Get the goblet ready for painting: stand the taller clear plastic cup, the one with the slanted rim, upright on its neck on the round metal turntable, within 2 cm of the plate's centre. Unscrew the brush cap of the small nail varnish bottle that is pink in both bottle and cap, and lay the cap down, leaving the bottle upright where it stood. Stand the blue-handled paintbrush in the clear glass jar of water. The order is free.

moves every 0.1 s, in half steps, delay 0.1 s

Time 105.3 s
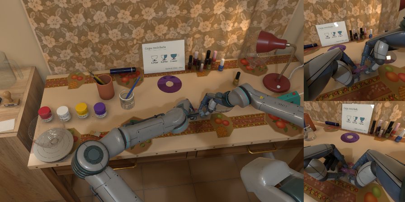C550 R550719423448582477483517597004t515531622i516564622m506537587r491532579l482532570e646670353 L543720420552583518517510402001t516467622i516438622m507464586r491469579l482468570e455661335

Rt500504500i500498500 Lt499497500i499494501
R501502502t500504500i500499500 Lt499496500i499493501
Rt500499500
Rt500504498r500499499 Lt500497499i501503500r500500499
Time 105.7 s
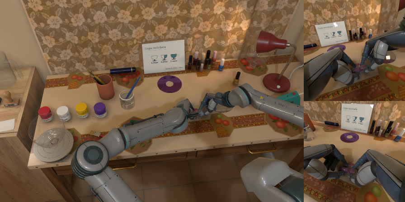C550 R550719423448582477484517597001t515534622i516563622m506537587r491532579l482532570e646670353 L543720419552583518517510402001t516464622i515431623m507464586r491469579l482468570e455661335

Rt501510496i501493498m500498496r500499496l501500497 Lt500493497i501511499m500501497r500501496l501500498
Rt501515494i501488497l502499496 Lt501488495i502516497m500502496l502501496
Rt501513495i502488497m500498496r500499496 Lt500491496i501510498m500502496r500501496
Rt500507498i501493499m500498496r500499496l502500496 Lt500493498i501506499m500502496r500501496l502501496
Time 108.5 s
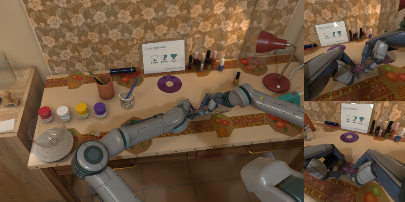C550 R550719423448582477484517597000t515537622i516563622m507532568r492528562l483531554e646670353 L543720420552583518517510402000t516463621i515434622m507466581r492470573l482469565e455661335

Rt502510497i501490498
Rt502510496
Ri501492498 Le506488498
Rl501500502 Le520462495
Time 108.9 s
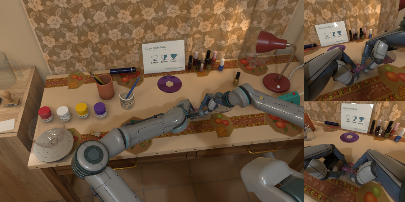C550 R550719423448582477484517597000t516536623i516562622m507532569r492528563l483531555e646670353 L543720420552583518517510402000t516463621i516434622m507466580r492470573l482469565e455661335

Ri501491498m500500501 Le532444493
Ri501492498 Le539440491
Rt502510497r500501500 Le543442489
Rt501510496i501491498 L500498500e547444490
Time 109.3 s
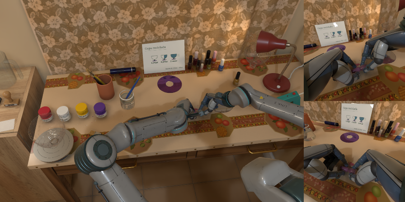C550 R550719423448582477484517597000t516537622i516563622m507532570r492528564l483531556e646670353 L543720420552583518517510402000t516463621i515434622m507466580r492470573l482469565e461651334

Rt501509497i501492498 Le549448489
Le549454489
Rt501510496i501491498 L500498500e545462491
Rt502509497i501492498 L496488499501502502500e535466484
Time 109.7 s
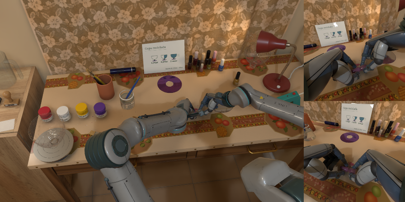C550 R550719423448582477484517597000t516537622i516563622m507532570r492529564l483531557e646670353 L543720420552583517517510402000t516463621i515434622m507466580r492470573l482469565e471640331

Rm500500501 L491476499t500502500m500500501e524470477
Rt501510497i501491498 L485468499498502501500t500507500m500499503r500499502l500500502
Rt501509497i501492498 L480466498496506499500t500508500i500501500r499499503l500500504
L470464500494514500500t500506501i500500501m499499503r499499503
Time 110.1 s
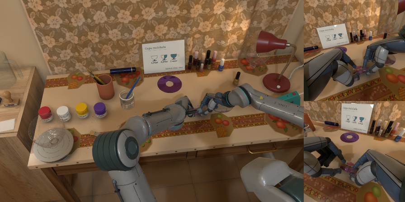C550 R550719423448582477484517597000t516537622i516563622m507532571r492529564l483531557e646670353 L540715419552584516515509402003t516467621i515434622m507465582r492469574l482469566e478633327

Rl500500501 L456462502490520501500m499499503r500500502l500499502e589458469
R499496498500504500500 L448462503485526501500r500500501l500499502e571474486
R499490498500510500500 L446466502482528502500i500499500m500499502r500500501e537494502
R501490496500520500500 L445470500482530502500m500499502e507506514
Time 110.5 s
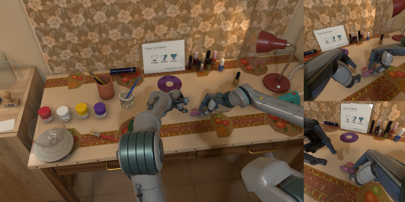C550 R550719422448582478486517597000t516537622i516563622m507533571r492529564l483531557e646669353 L531707419553585500499501400008t515472622i516434623m506464585r491469578l482468569e493625321

R502496493500528500500 L445472500481530500500
R501498491499534498500 L449472501481530500500
R499500492499536498500 L449474501482528502500
R499500490500536500500t500510496i501491498l501500501 L458478500486522503500
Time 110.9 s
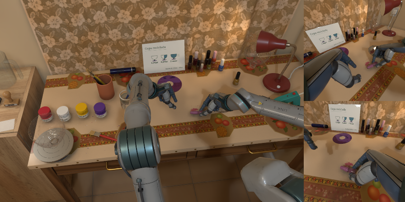C550 R551718421445583489508518598000t516537622i516563622m507533571r492529564l483531557e646664351 L519700419550583477477487403008t515472622i516433623m506463587r491469578l482468570e491628325

R501500489500536500500t500509497 L470484500490516501500
R503500490500536500500 L485492499496510499500
R501500491500536500500t501509497i501490498
R499500490500536500500i501491498 L500500500
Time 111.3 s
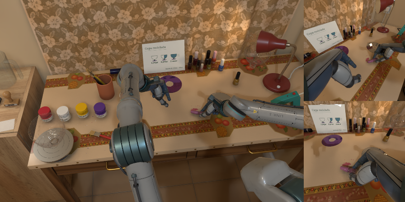C550 R551718420443582505534518592000t515537622i516563622m507533571r492529564l483531557e644658349 L513697418547582467468482407008t515472622i516433623m506463587r491469578l482468570e487631329

R499498490499536498500
R501498489499536498500
R501500491500536500500
R499500492500536500500t502509497
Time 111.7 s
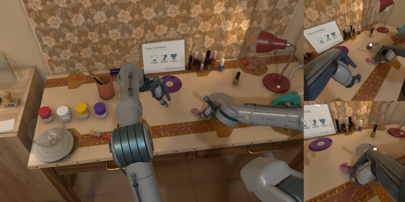C550 R551718418447582520558518580000t515537622i516563622m507533571r492529564l483531557e638653350 L513697418547582467467482407008t515472622i516433623m506463587r491469578l482468570e487631329

R499502490499536498500
R499500490499536498500
R497500492500536500500t501510496
R497500492500536500500t501509497m500500499
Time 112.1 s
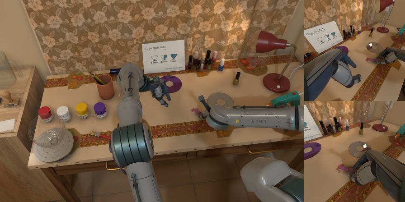C550 R551718416454582533577518561000t515537622i516563622m507533571r492529564l483531557e629649350 L513697418547582467467482407008t515472622i516433623m506463587r491469578l482468570e487631329

R499500490499536498500
R499500490499536498500
R497500492500536500500m500500501
R497500492500536500500
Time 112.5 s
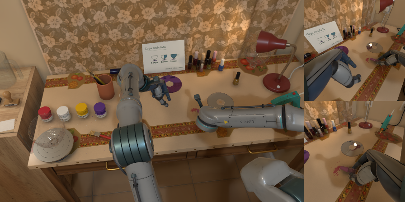C550 R551718415465583544591518538000t515537622i516563622m507533571r492529564l483531557e620646351 L513697418547582467467482407008t515472622i515433623m506463587r491469578l482468570e487631329

R497500492499536498500
R497500492499534498500
R497500492500532500500
R499504496500522500500
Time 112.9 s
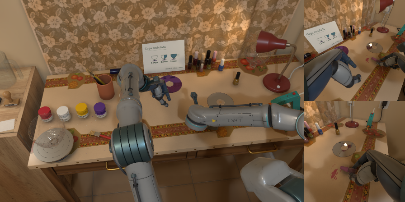C550 R551718413479583552598518512000t515537622i516563622m507533572r492529564l483531557e610645352 L513697418547582467467482407008t515472622i516433623m506463587r491469578l482468570e487631329

R499508498500512500500
R500508500
hold
hold
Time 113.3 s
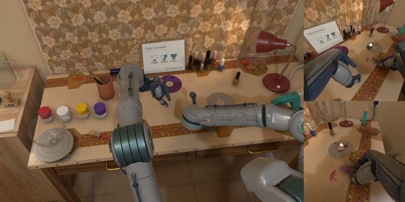C550 R551719413483583554598518504000t515537622i516563622m507533572r492529564l483531557e606646352 L513697418547582467467482407008t515472622i516433623m506463587r491469578l482468570e487631329

hold
Rt501505498i501495499
R500502500t500501500i500499500r500500499l500500501
Rt500498500i500502500r500500501l501500500
R502502499t500496500i500504500r499500500l501500500
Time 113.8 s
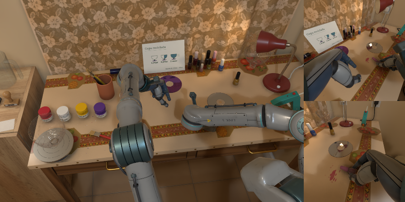C550 R551719413483583554598518504000t515536622i516564622m507533572r492529565l483531557e606646352 L513697418547582467467482407008t515472622i516433623m506463587r491469578l482468570e487631329

Rt500496500r500500499l501500500
R500500500r500500499l499500500
R500488500i499504501l500500501
R500476500l500500501
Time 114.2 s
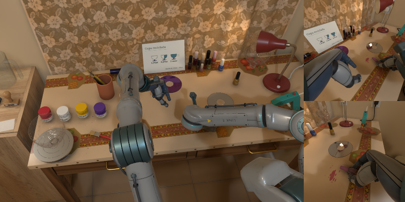C550 R551719413483583553598518504003t515532622i516567622m507533572r492529565l482530557e606646352 L513697418547582467467482407008t515472622i516433623m506463587r491469578l482468570e487631329

R500468500500492500500t500495500m500500504r500500503l500500502
R501468497500482500500i500498500m500500507r500499506l500501509
R502472495500472500500i500498500m500500507r499501509l500501506
R505478496500466500500i500499500m499503509l501500506
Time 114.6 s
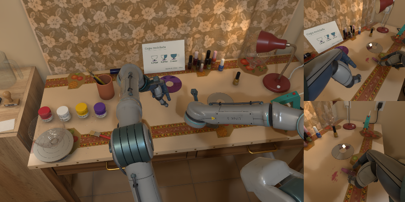C550 R551713413478583552598517513007t515528622i515568623m507532577r492529569l482531562e609644350 L513697418547582467467482407008t515472622i516433623m506463587r491469578l482468570e487631329

R507486496499464498500r499502505l501500505
R506492494497464499500i500501500r500501503l500501506
R506496494496464499500m500501503r500501503
R511498494495464498500m500501503l500501502
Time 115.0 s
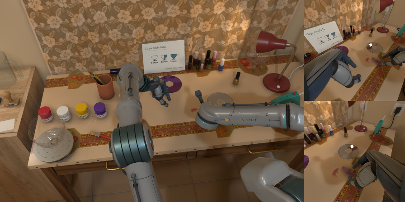C550 R552710411466584543590517539009t515527622i515568623m506535584r491531577l482531568e619642348 L513697418547582467467482407008t515472622i516433623m506463587r491469578l482468570e487631329

R511500494497464497500l500501502
R510500492497464497500
R510500492495464498500
R511500494496464499500
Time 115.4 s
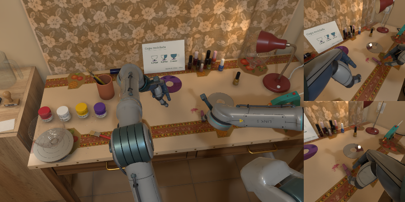C550 R554710409458586530577516562010t515527622i515568623m506536587r491531578l482532570e630643346 L513697418547582467467482407008t515472622i516433623m506463587r491469578l482468570e487631329

R511502494497464499500
R508502493497464497500
R508500493495464498500
R509500495495466498500
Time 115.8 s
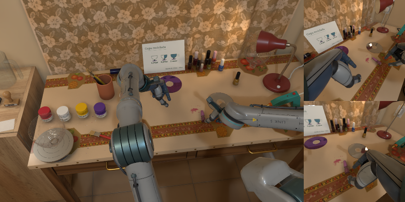C550 R556710407453587515558517580010t515527622i515568623m506536587r491531578l482532570e640647343 L513697418547582467467482407008t515472622i516433623m506463587r491469578l482468570e487631329

R509500495497466497500
R509500495497464497500
R509500495495464498500
R509502495495464498500 L502500499
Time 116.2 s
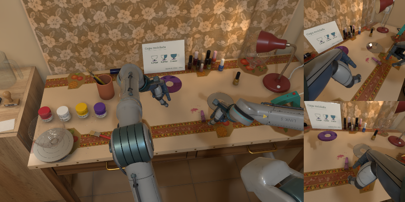C550 R558710405454589500535518592010t515527622i515568623m506536587r491531578l482532570e647651341 L513697418547582467467482407008t515472622i515433623m506463587r491469578l482468570e487631329

R508502493495464498500 L513506495499500503500
R508500493496466499500 L526512489498500507500
R508500493497464499500 L544520481499500511500
R509500495497464497500 L559528475500498513500
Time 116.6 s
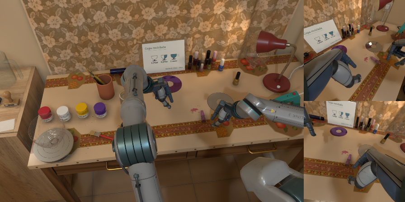C550 R560710403457589485510521597010t515527622i515568623m506536587r491531578l482532570e652655340 L517699417544583467468480407008t515472622i516433623m506463587r491469578l482468570e489630329

R509500495495464498500 L572536471499498515500
R506502494495464498500 L577538467499498515500e572484482
R506502494497464497500 L572536469499500515500
R506500494497466497500 L561530475498500513500
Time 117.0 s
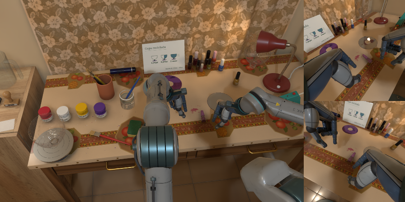C550 R561711402465589472483524596010t515527622i515568623m506536587r491531578l482532570e654659341 L532707410535587467472476407008t515472622i516433623m506463587r491469578l482468570e502626325

R504500494497472499500 L544522481499500509500
R502500495497480499500 L530514488500498506500
R501500497497490499500 L514506493
L504502499
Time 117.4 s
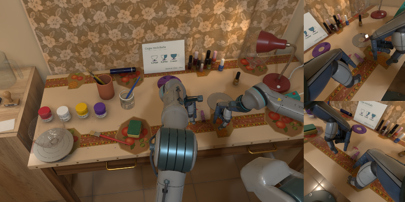C550 R563711400473589464466526591010t515527622i515568623m506536587r491531578l482532570e655661342 L541711406529590466474474407008t515472622i516433623m506463587r491469578l482468570e511626323

hold
hold
hold
Lt514495500i499487500m500497506r500499501
Lt537478493i501462495m498475528r499494514l500499505
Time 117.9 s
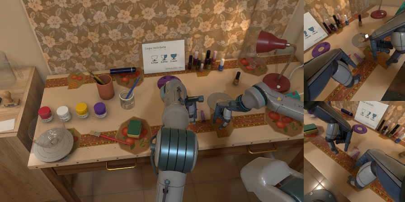C550 R563711400473589464466526590010t515527622i515568623m506536587r491531578l482532570e654661342 L541711406530589466474474407008t515472622i516433623m506463587r491469578l482468570e512626323

Lt548460479i504440480m497428534r493454539l492480526
Lt535446464i510446473m496404510r492416530l480442529
Lt503444458i509465474m501417482r493407500l480426511
Lt491463470i507485485r498439482l486439489
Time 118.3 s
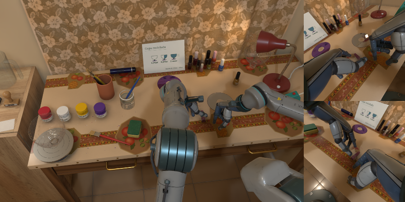C550 R563711400473589464466526590010t515527622i515568623m506536587r491531578l482532570e654661342 L541711406530589466474474407034t567434603i520375607m503396623r485425617l473446597e512626323

Lt491484486i503497497m502490492l495471486
Lt495497499i502504504m500508506r500491492l499488489
Lt495508511i503508509m500545522r501517511l500501501
Lt488515517i502520516m501592505r504568517l505534516
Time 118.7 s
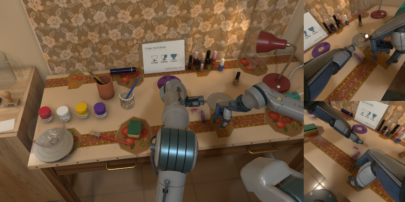C550 R563711400473589464466526590010t515527622i515568623m506536587r491531578l482532570e654661342 L541711406530589466474474407023t560399575i526362595m504358605r483364599l460386587e512626323

Lt480520516i502523516m501599468r508601486l515572505
Lt480515511i501516511m500566456r507584457l519576476
Lt486509505i500510505m500524467r505541457l508550465
Lt494503500l508517475
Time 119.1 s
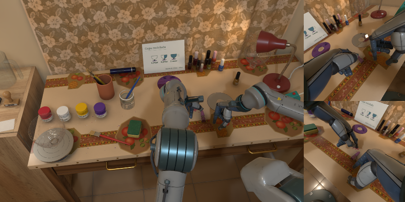C550 R563711400473589464466526590010t515527622i515568623m506536587r491531578l482532570e654661342 L541711406530589466474474407000t539418594i529385613m505466590r490464594l473454594e512626323

Lt499502500i500503501m500502492r501502491l505502493
Ri500501500 Lt500502500r500501494l503501494
Rt515506500i500509500m500503506r500500501 Lt500502500r500501497l502500497
Rt539523493i502538494m498525528r499506514l499501505 Lr500500498l501500497
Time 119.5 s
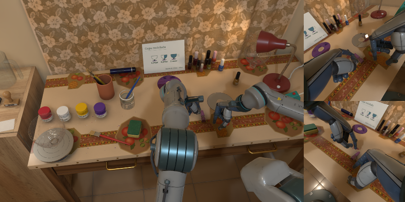C550 R563711400473589464466526590010t515527622i515569623m506536587r491531578l482532570e654661342 L541711406530589466474474407000t533421595i529390615m505471575r492474570l481471568e512626323

Rt549542478i504560479m497572534r493546539l491520526 Ll501500498
Rt534555463i507555472m498596510r492585529l482557529
Rt502557457i509533475m501584482r493593500l479577507
Rt489537472i508514486r498561482l486561489
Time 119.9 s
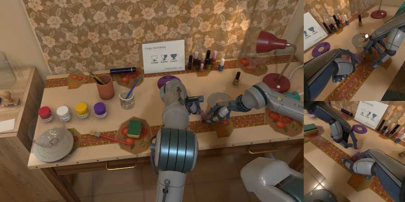C550 R563711400473589464466526590033t568566603i519626606m503603623r485575617l473554597e654661342 L541711406530589466474474407000t533422595i529390615m505471574r492474568l481472565e512626323

Rt489515489i504502497m501510492l493530485
Rt495501502i502496505m500493505r500508493l499509493
Rt495492510i502487513m500453522r501483511l501496503
Rt489485515i503482515m500407505r504432517l507464516
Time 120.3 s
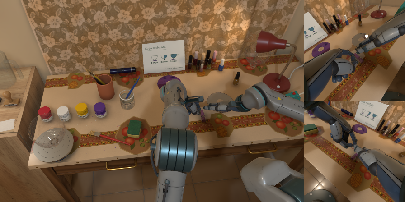C550 R563711400473589464466526590023t559602576i526637596m505642605r483636599l458615587e654661342 L541711406530589466474474407000t533422595i529390615m505471574r492474568l481472564e512626323

Rt480481515i502481514m501400468r507400486l516428503
Rt480485509m502435456r507416457l519426476
Rt486493503i500491505r504459457l507452466
Rt495498499i500494503r502490478l509483472
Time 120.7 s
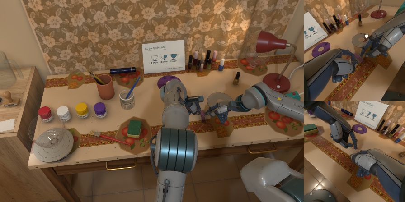C550 R563711400473589464466526590000t538583593i529616613m506534590r490537594l473546593e654661342 L541711406530589466474474407000t533422595i529390615m505471574r492474568l481472564e512626323

Rt499497501m500498492r501498491
R500502500r500499494l503499494 L500500500500502500500
R492508496504502501500t500497501m500499495r500499497 L503506501502508499500
R483512493506504500500r500500498l501500499 L507512502502516499500
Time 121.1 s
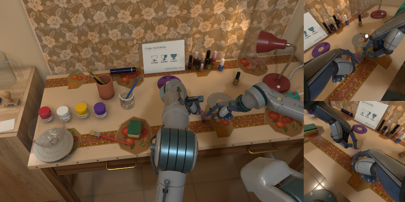C550 R563711400473589464466526590000t533579594i529610616m506529576r492526570l481529565e654661342 L541711406529589466473474407000t533422595i529390615m505471574r492474568l481472564e512626323

R485514493504504501500 L510516505502522499500
R490514495503504501500t499500500 L511518507504524499500
R497510499502502499500 L508518504504518499500
L503514501
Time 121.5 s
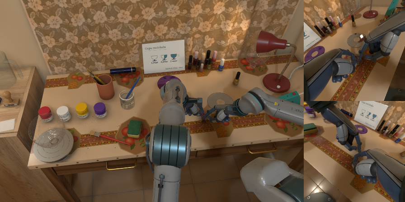C550 R560714399471590468469523592000t533578594i529610616m506529574r492526569l481528564e654661342 L542715407525590464460476412000t533422595i529390615m505471574r492474568l481472564e508628327

L500508500500502500500
hold
hold
hold
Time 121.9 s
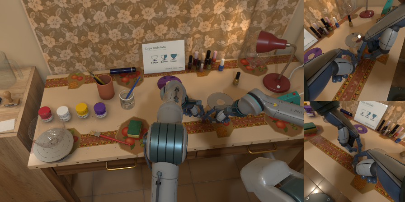C550 R560714399472591468469523592000t532578594i529610616m506529574r492526569l481528564e654661343 L543717407524590464456477413000t533422595i529390615m505471574r492474568l481472564e507629329

hold
R499498503
Li499500500
R498500505
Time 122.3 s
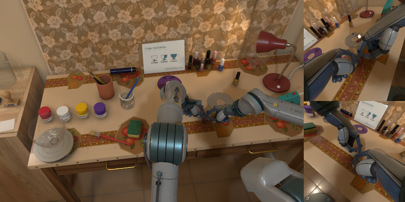C550 R560714399472591468469523592000t532578594i529610616m506529574r492526569l481528564e654661343 L543717407524590464456477413000t533422595i529390615m505471574r492474568l481472564e507629329

hold
R499502503 L500502500
hold
R501504502 L502504499
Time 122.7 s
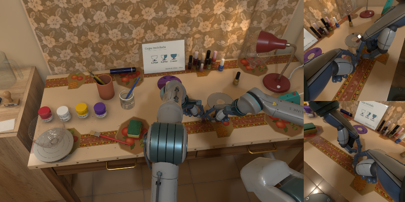C550 R559714400472591468469523592000t532578594i529610616m506529574r492526569l481528564e653661343 L543717407524590464456477413000t533422595i529390615m505471574r492474568l481472564e507629329

R500506500
R500506500 L500506500i500500501
L500506500
R498502501
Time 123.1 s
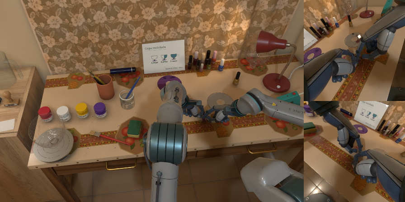C550 R559715400472591468469523592000t532578594i529610616m506529574r492526569l481528564e653661343 L543717407524590464456477413000t533422595i530389615m505471574r492474568l481472564e507629329

hold
Li498500500
Li497502501
Li497500500
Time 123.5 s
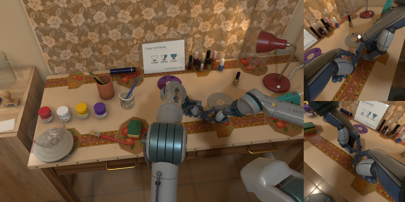C550 R559715400472591468469523592000t532578594i529610616m506529574r492526569l481528564e653661343 L543717407524590464456477413000t533422595i530389616m505471574r492474568l481472564e507629329

R504500501 Li497502500
R507500502 Li497500500
Li497499499
R502502499i500501499 Li497501500
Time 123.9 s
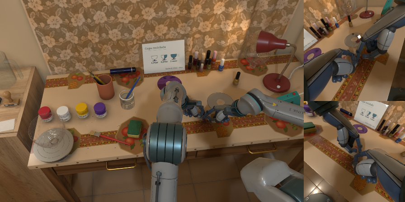C550 R560715400472591468469523592000t532578594i529610616m506529574r492526569l481528564e654661343 L543717407524590464456478413000t533422595i530389615m505471574r492474568l481472564e507629329

R500504500 L498506501
R500506500i499500500 Li497502501
R501506502 L498506501i497502501
R501508502i499499501 L498508501i497503501
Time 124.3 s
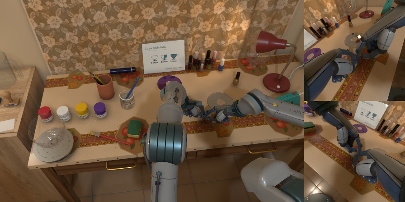C550 R560715400472591468469523592000t532578594i530611615m506529574r492526569l481528564e654662343 L543717407524590464456478413000t533422595i529388615m505471574r492474568l481472564e507629329

R500508500i498498501 L498510501
R500510500 L498510501
Ri498499500 Li497503501
Ri497498501
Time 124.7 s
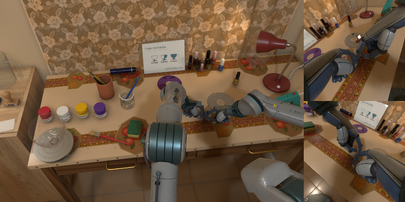C550 R560716400472591469469522592000t532578594i530611615m506529574r492526569l481528564e654662343 L543718407524590465456478413000t533422595i530389615m505471574r492474568l481472564e507629329

Li496505502
hold
Ri496497501 Li496505503
R498510501 L500512500
R498512501 L500514500i496504502
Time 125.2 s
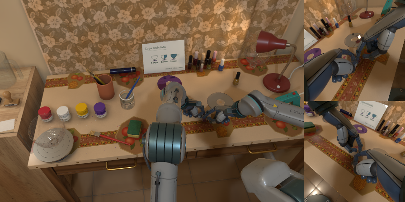C550 R560716400471591469468521593000t532578594i530611615m506529574r492526569l481528564e654662343 L543718407525590465456478413000t533422595i530389615m505471574r492474568l481472564e507629329

R498514501 L502516499497500503500i496503502
R496516501i496496502 L502518499i495503502
hold
Li495502501
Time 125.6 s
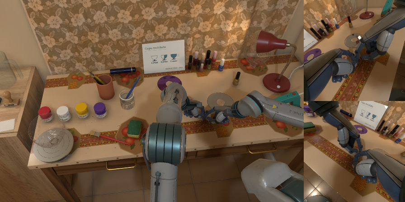C550 R559716400471591470469520593000t532578594i529611615m506529574r492526569l481528564e654662343 L544718407525591467456480412000t533422595i530389616m505471574r492474568l481472564e507629329

Li495504502
hold
R500516500
L499518498i495506502
R500520500 L499522498
R500522500 Li495505501
